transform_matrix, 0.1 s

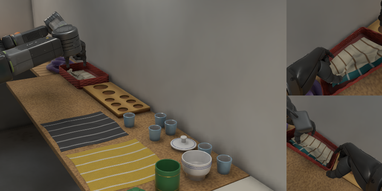R 629 32 142, 2 10 -99, 98 -20 -1, 48, tips 15 4 125, 15 90 125, 6 44 75, -10 41 66, -21 39 60. L 733 175 68, -6 -8 -99, -93 37 3, 49, tips 15 -3 124, 15 -90 126, 6 -44 74, -10 -40 66, -21 -39 59. Base. Camera -381 -1375 602, 68 65 -35, 69 -72 0
right matrix: 0.201 0.979 0.015 0.629 0.974 -0.201 0.104 0.032 0.105 -0.006 -0.994 0.142; gripper: 0.048; thumb: 0.015 0.004 0.125; index: 0.015 0.090 0.125; middle: 0.006 0.044 0.075; ring: -0.010 0.041 0.066; little: -0.021 0.039 0.060
left matrix: -0.364 -0.929 -0.062 0.733 -0.926 0.369 -0.083 0.175 0.100 0.027 -0.995 0.068; gripper: 0.049; thumb: 0.015 -0.003 0.124; index: 0.015 -0.090 0.126; middle: 0.006 -0.044 0.074; ring: -0.010 -0.040 0.066; little: -0.021 -0.039 0.059
base: 0.000 0.000 0.000

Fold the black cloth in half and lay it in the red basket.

right matrix: 0.201 0.979 0.015 0.629 0.974 -0.202 0.103 0.032 0.104 -0.007 -0.995 0.142; gripper: 0.047; middle: 0.007 0.044 0.075; little: -0.022 0.039 0.059
left matrix: -0.366 -0.929 -0.052 0.726 -0.925 0.369 -0.091 0.180 0.104 0.015 -0.994 0.098; thumb: 0.015 -0.003 0.125; middle: 0.006 -0.044 0.075; little: -0.021 -0.039 0.060
